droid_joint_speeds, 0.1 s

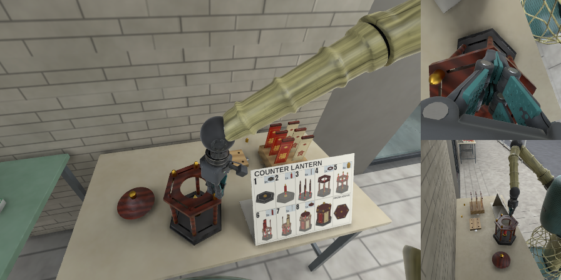R joints 134 27 50 135 -70 -53 36, 478 -40 253, 0 1 -100, -79 62 1, 0. Torso joints 682. Base. Head -3 40. Camera 132 -5 760, 76 -4 -65, -5 -100 0

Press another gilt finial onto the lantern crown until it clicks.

[0.08, 0.04, 0.09, 0.02, 0.09, -0.12, -0.02, 1.00, -0.004, 0.000, 0.000, 0.00, 0.00, 0.00]
